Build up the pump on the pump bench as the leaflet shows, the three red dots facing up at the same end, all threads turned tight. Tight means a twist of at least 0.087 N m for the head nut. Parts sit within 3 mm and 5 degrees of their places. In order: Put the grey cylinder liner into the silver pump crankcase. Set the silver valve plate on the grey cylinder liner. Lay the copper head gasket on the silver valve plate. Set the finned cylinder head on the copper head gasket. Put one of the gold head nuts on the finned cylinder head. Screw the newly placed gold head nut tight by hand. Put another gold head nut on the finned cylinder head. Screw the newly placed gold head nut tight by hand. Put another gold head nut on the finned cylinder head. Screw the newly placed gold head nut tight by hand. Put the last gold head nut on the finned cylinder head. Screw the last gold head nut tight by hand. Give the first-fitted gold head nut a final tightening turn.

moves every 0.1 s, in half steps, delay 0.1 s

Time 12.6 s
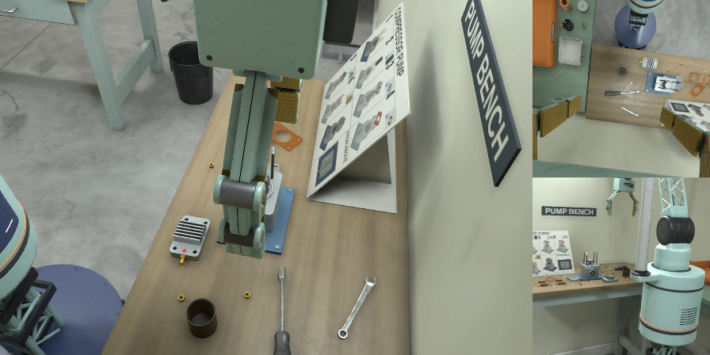C548 R500582326500600500521500598176e406433357

hold
B497500500
B489500500
B478500500
B467500500
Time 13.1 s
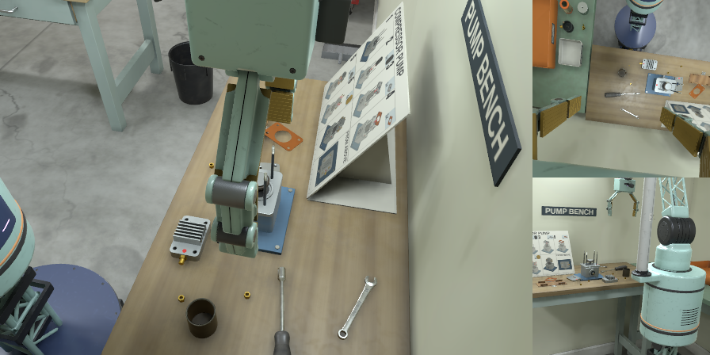C548 R497582326499600500521500598176e405433357

B457500500
B450500500
B444500500
B441500500
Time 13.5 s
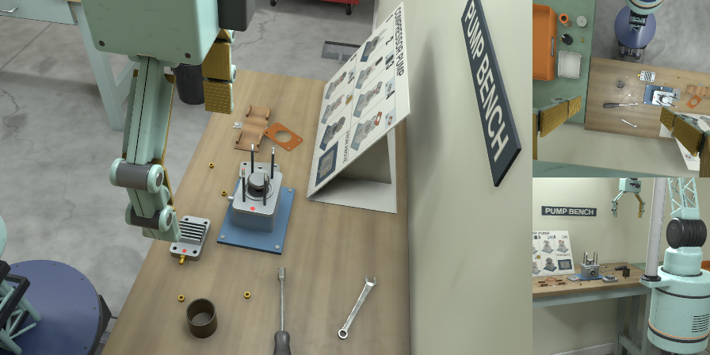C548 R478582330499600500521500598176e387433361

B439500500
B439500500
B442500500
B446500500
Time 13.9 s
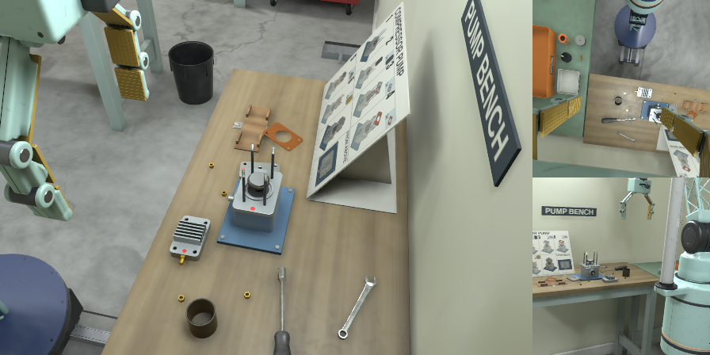C548 R451582336500600500521500598176e361433366

B453500500
B461500500
B470500500
B480500500
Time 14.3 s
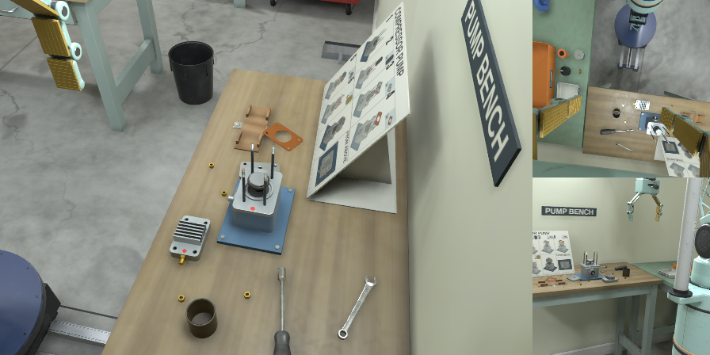C548 R432582340500600500521500598176e340433371

B491500500
hold
hold
hold
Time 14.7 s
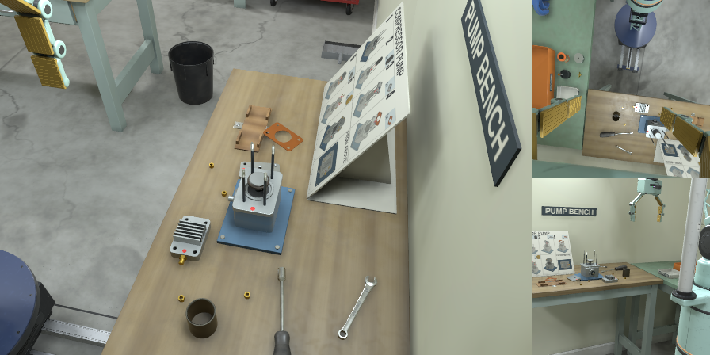C548 R429582341500600500521500598176e334432372

hold
hold
R523534494500500500488
R548570487500500500472
R566596484
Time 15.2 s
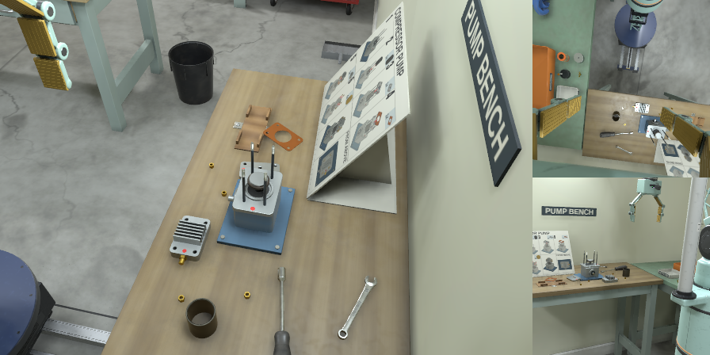C548 R430584340500600500521500598176e338434371

R564598484500500500460
R566600484
R568604483499500496472
R568602483
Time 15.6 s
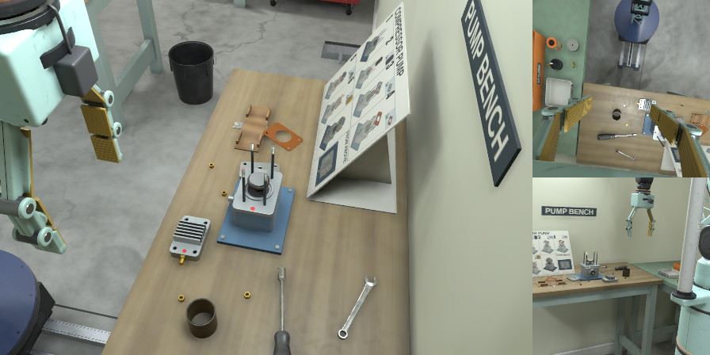C548 R444606337498600501521500598132e359447364

R568600483498500494478
R568600483
R568600483498500494478
R568602483
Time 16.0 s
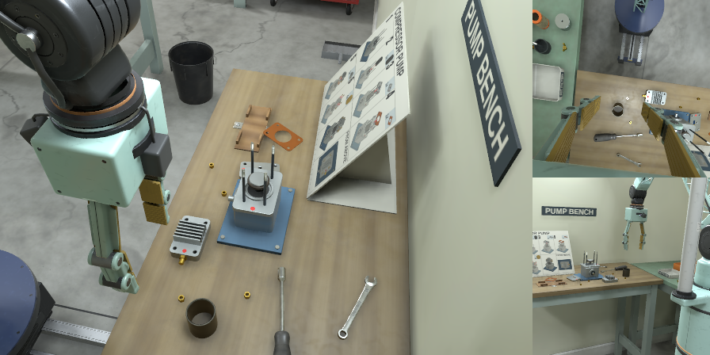C548 R459628333497600501521499598101e379463358

R564600484498500494489
R549586488
R529566492
R513534496
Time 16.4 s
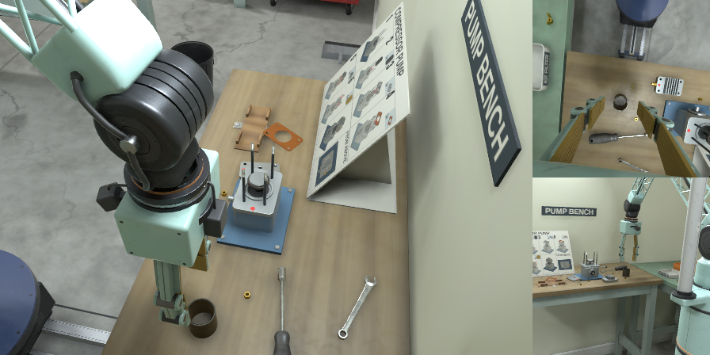C548 R473650329497600501521499598081e395481354

R504510499
hold
hold
hold
